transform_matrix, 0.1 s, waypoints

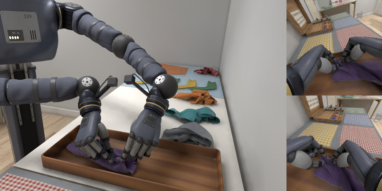R 653 39 46, 51 30 -81, 47 -88 -4, 0, tips 12 39 125, 17 50 125, 6 45 63, -10 41 57, -22 41 51. L 677 71 56, -27 -33 -91, -67 74 -7, 2, tips 15 -34 124, 16 -59 125, 6 -44 74, -10 -40 66, -22 -39 60. Base. Camera 1056 -220 401, -69 64 -34, 67 74 4
right matrix: 0.724 0.468 0.507 0.653 0.360 -0.883 0.302 0.039 0.589 -0.036 -0.808 0.046; gripper: 0.000; thumb: 0.012 0.039 0.125; index: 0.017 0.050 0.125; middle: 0.006 0.045 0.063; ring: -0.010 0.041 0.057; little: -0.022 0.041 0.051
left matrix: -0.693 -0.669 -0.269 0.677 -0.587 0.740 -0.327 0.071 0.418 -0.069 -0.906 0.056; gripper: 0.002; thumb: 0.015 -0.034 0.124; index: 0.016 -0.059 0.125; middle: 0.006 -0.044 0.074; ring: -0.010 -0.040 0.066; little: -0.022 -0.039 0.060
base: 0.000 0.000 0.000

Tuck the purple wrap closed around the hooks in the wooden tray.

right thumb: 0.017 0.060 0.117; index: 0.020 0.030 0.116; ring: -0.010 0.044 0.055; little: -0.021 0.042 0.051
left matrix: -0.693 -0.669 -0.269 0.684 -0.587 0.740 -0.327 0.077 0.418 -0.069 -0.906 0.077; gripper: 0.004; index: 0.015 -0.061 0.125; middle: 0.006 -0.044 0.073; little: -0.021 -0.039 0.059
base: 0.000 0.000 -0.001
